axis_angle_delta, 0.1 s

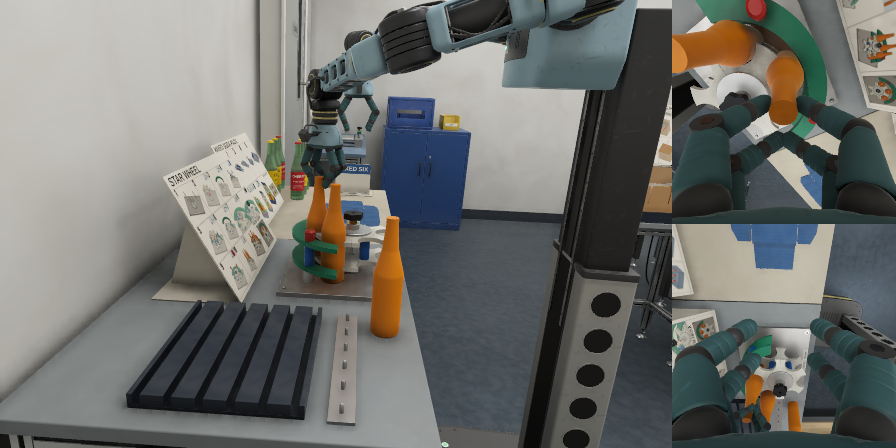R 463 -309 316, -2 -3 -100, -99 -14 2, 45, tips 19 -31 131, 19 31 131, -19 31 131, -19 -31 131. L 511 -35 206, -1 0 -100, 91 -42 -1, 17, tips 18 16 130, 19 -17 130, -19 -5 126, -19 5 126. Base. Camera 331 1049 426, 13 -95 -29, -99 -15 4

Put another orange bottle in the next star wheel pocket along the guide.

right position: 0.0 0.0 0.0; rotation: -1.00 0.00 -0.08 0.1; gripper: 4.6; thumb: 0.0 0.0 0.0; middle: 0.0 0.0 0.0; ring: 0.0 -0.1 0.0
left position: 0.0 0.0 -0.1; rotation: 0.17 -0.98 0.02 0.3; gripper: 0.3; thumb: 0.0 -2.3 -1.1; index: 0.0 3.8 -2.4; middle: 0.0 2.3 -1.5; ring: 0.0 -2.3 -1.5
base: 0.0 0.0 0.0
